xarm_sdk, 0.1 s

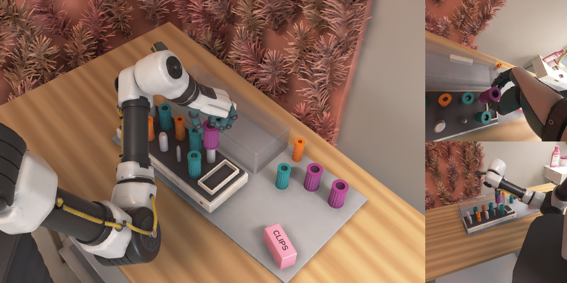R 426 -450 985, 0 0 -100, 33 -94 0, 29, tips 15 24 124, 24 68 125, 6 67 125, -10 43 56, -22 41 51. Base. Camera -393 -491 1875, 66 3 -75, 5 -100 1
arm.set_servo_cartesian([425.7, -449.8, 985.2, 180.0, 0.2, 19.5])
arm.set_gripper_position(254)
arm.move_thumb(15.1, 23.8, 124.3)
arm.move_index(24.0, 67.5, 125.4)
arm.move_middle(5.9, 67.5, 125.1)
arm.move_ring(-10.0, 43.3, 55.6)
arm.move_little(-21.8, 41.5, 51.1)
base.move(0.0, 0.0, 0.0)

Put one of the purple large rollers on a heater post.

arm.set_servo_cartesian([425.8, -450.5, 976.7, 180.0, 0.2, 19.5])
arm.set_gripper_position(123)
arm.move_thumb(17.1, 43.7, 118.6)
arm.move_index(22.3, 56.2, 122.5)
arm.move_middle(6.0, 58.1, 121.6)
arm.move_ring(-10.4, 42.7, 55.7)
arm.move_little(-21.4, 41.1, 51.4)
base.move(0.2, 0.1, 0.0)
